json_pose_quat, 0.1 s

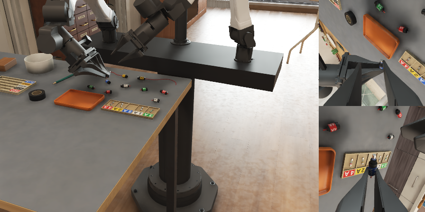R 459 -58 896, -12 69 -72, -20 69 69, 11. L 389 -54 931, 60 -55 -59, -20 61 -77, 34. Camera 1266 514 1311, -79 -38 -48, -42 91 -1
{"right": {"position": [0.459, -0.058, 0.896], "rotation": [0.016, 0.117, -0.919, -0.375], "gripper": 0.011}, "left": {"position": [0.389, -0.054, 0.931], "rotation": [0.247, -0.225, 0.862, -0.382], "gripper": 0.034}}

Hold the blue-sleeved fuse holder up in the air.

{"right": {"position": [0.458, -0.058, 0.897], "rotation": [0.020, 0.114, -0.919, -0.377], "gripper": 0.001}, "left": {"position": [0.391, -0.056, 0.931]}}
